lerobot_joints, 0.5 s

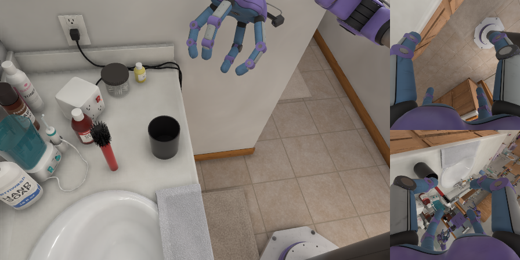R joints 28 75 93 -96 99 119, 588 -459 1268, 46 63 -63, 53 38 76, 109, tips 0 -67 179, 61 0 179, 0 61 179, -61 0 179. L joints -1 137 118 -70 81 -93, 444 406 1199, 0 0 -100, 0 -100 0, 195, tips 0 110 179, 110 0 179, 0 -110 179, -110 0 179. Camera 760 3 1727, -16 -51 -85, -98 18 8
{"right_j1.pos": 28.3, "right_j2.pos": 75.1, "right_j3.pos": 93.4, "right_j4.pos": -96.3, "right_j5.pos": 99.4, "right_j6.pos": 118.6, "right_grip.pos": 56, "right_thumb_x.pos": 0.0, "right_thumb_y.pos": -67.1, "right_thumb_z.pos": 178.8, "right_index_x.pos": 61.1, "right_index_y.pos": 0.0, "right_index_z.pos": 178.7, "right_middle_x.pos": 0.0, "right_middle_y.pos": 61.1, "right_middle_z.pos": 178.7, "right_ring_x.pos": -61.1, "right_ring_y.pos": 0.0, "right_ring_z.pos": 178.7, "left_j1.pos": -1.4, "left_j2.pos": 137.3, "left_j3.pos": 117.7, "left_j4.pos": -70.0, "left_j5.pos": 81.3, "left_j6.pos": -93.4, "left_grip.pos": 100, "left_thumb_x.pos": 0.0, "left_thumb_y.pos": 109.8, "left_thumb_z.pos": 178.8, "left_index_x.pos": 109.9, "left_index_y.pos": 0.0, "left_index_z.pos": 178.8, "left_middle_x.pos": 0.0, "left_middle_y.pos": -109.9, "left_middle_z.pos": 178.8, "left_ring_x.pos": -109.9, "left_ring_y.pos": 0.0, "left_ring_z.pos": 178.8}

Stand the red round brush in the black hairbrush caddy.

{"right_j1.pos": 36.0, "right_j2.pos": 56.2, "right_j3.pos": 81.3, "right_j4.pos": -101.6, "right_j5.pos": 98.7, "right_j6.pos": 124.9, "right_grip.pos": 56, "right_thumb_x.pos": 0.0, "right_thumb_y.pos": -64.6, "right_thumb_z.pos": 179.0, "right_index_x.pos": 64.9, "right_index_y.pos": 0.0, "right_index_z.pos": 178.6, "right_middle_x.pos": 0.0, "right_middle_y.pos": 64.9, "right_middle_z.pos": 178.6, "right_ring_x.pos": -64.9, "right_ring_y.pos": 0.0, "right_ring_z.pos": 178.6, "left_j1.pos": -1.3, "left_j2.pos": 137.2, "left_j3.pos": 117.7, "left_j4.pos": -70.1, "left_j5.pos": 81.4, "left_j6.pos": -93.4, "left_grip.pos": 100, "left_thumb_x.pos": 0.0, "left_thumb_y.pos": 109.8, "left_thumb_z.pos": 178.8, "left_index_x.pos": 109.9, "left_index_y.pos": 0.0, "left_index_z.pos": 178.8, "left_middle_x.pos": 0.0, "left_middle_y.pos": -109.9, "left_middle_z.pos": 178.8, "left_ring_x.pos": -109.9, "left_ring_y.pos": 0.0, "left_ring_z.pos": 178.8}
